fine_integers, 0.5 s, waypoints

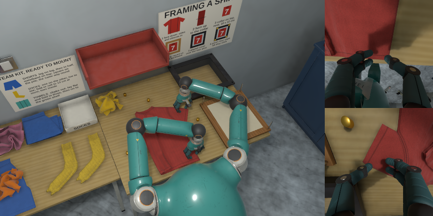R 591 -209 45, 0 1 -100, -2 100 1, 29, tips 0 -24 145, 12 23 147, -12 23 147. L 286 -124 53, 0 1 -100, -1 -100 -1, 25, tips 0 21 146, 12 -21 147, -12 -21 147. Base. Camera -312 346 1491, 53 -25 -81, -41 -91 1
59085,-20924,4504,-364,31400,204,2936,0,-2353,14525,1151,2284,14691,-1152,2304,14670,28636,-12390,5298,-31322,141,67,2528,0,2128,14556,1151,-2110,14664,-1152,-2112,14654,0,0,0

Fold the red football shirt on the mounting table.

59143,-21068,2219,-354,31390,207,2952,0,-2275,14520,1151,2253,14683,-1152,2229,14659,28002,-13403,1769,-31354,131,78,2472,0,2129,14493,1151,-2075,14598,-1152,-1986,14624,1,-1,1
